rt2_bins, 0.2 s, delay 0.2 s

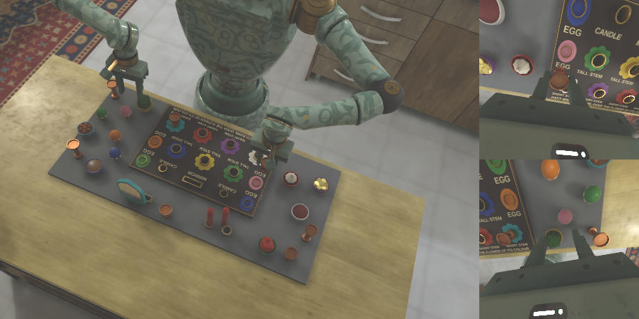R 409 -202 115, 10 2 -99, 10 -99 -1, 49. L 454 270 92, 0 0 -100, 0 -100 0, 34. Base. Camera 1069 330 1096, -50 -12 -86, -37 92 9

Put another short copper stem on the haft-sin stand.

0 119 105 125 128 134 123 140 117 121 125 128 128 128 183 128 128 128
